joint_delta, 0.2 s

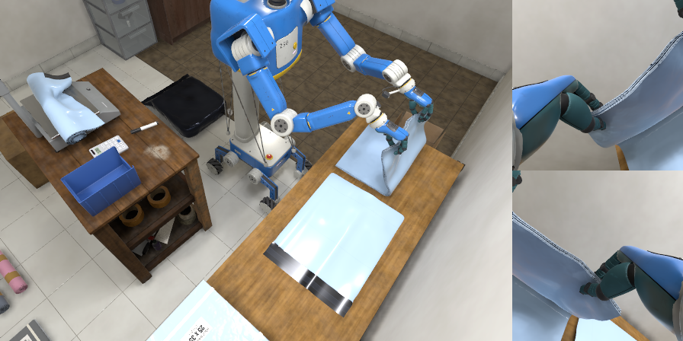R joints 43 16 -12 89 3 -70 25, 753 -133 1004, 40 0 -92, 92 1 40, 4, tips 26 27 126, 21 49 125, 6 43 123. L joints 47 15 -21 87 0 -71 35, 752 79 1004, 41 0 -91, -91 0 -41, 5, tips 5 -28 125, 21 -44 123, 9 -52 127. Torso joints 603. Base. Camera 805 -1058 1967, -35 44 -83, 77 64 1

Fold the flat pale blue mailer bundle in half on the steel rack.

R433500491595483474512496t493538485i497477489m498495497 L438504488594479465509495t513462486i497517490m496514493
